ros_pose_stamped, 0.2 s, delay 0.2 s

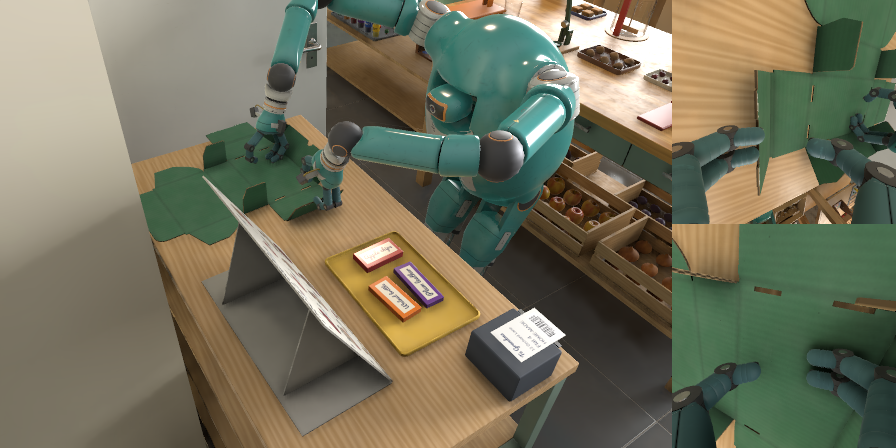R 588 -204 13, 34 11 -93, -88 -32 -36, 44, tips 0 -31 130, 12 30 131, -12 30 130. L 558 43 71, 7 -49 -87, 8 -87 49, 42, tips 0 31 130, 12 -26 126, -12 -31 129. Base. Camera 1040 992 888, -38 -66 -65, -87 48 2
right_pose: {position: {x: 0.5875, y: -0.2044, z: 0.0132}, orientation: {x: -0.804, y: 0.567, z: -0.110, w: 0.145}}
right_gripper: {position: 0.0439}
right_thumb: {thumb_x: 0.0000, thumb_y: -0.0312, thumb_z: 0.1295}
right_index: {index_x: 0.0115, index_y: 0.0298, index_z: 0.1305}
right_middle: {middle_x: -0.0115, middle_y: 0.0297, middle_z: 0.1304}
left_pose: {position: {x: 0.5576, y: 0.0432, z: 0.0709}, orientation: {x: 0.966, y: 0.049, z: 0.022, w: 0.253}}
left_gripper: {position: 0.0424}
left_thumb: {thumb_x: 0.0000, thumb_y: 0.0308, thumb_z: 0.1297}
left_index: {index_x: 0.0115, index_y: -0.0258, index_z: 0.1265}
left_middle: {middle_x: -0.0115, middle_y: -0.0315, middle_z: 0.1291}
base: {forward: 0.0000, left: 0.0000, turn_left: 0.000}

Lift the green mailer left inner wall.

right_pose: {position: {x: 0.5867, y: -0.2043, z: 0.0001}, orientation: {x: -0.802, y: 0.568, z: -0.112, w: 0.146}}
right_gripper: {position: 0.0516}
right_thumb: {thumb_x: 0.0000, thumb_y: -0.0304, thumb_z: 0.1291}
right_index: {index_x: 0.0115, index_y: 0.0309, index_z: 0.1316}
right_middle: {middle_x: -0.0115, middle_y: 0.0437, middle_z: 0.1357}
left_pose: {position: {x: 0.5586, y: 0.0198, z: 0.0685}, orientation: {x: 0.961, y: 0.050, z: 0.018, w: 0.271}}
left_gripper: {position: 0.0409}
left_thumb: {thumb_x: 0.0000, thumb_y: 0.0307, thumb_z: 0.1299}
left_index: {index_x: 0.0115, index_y: -0.0337, index_z: 0.1343}
left_middle: {middle_x: -0.0115, middle_y: -0.0229, middle_z: 0.1292}
base: {forward: 0.0001, left: -0.0004, turn_left: -0.001}
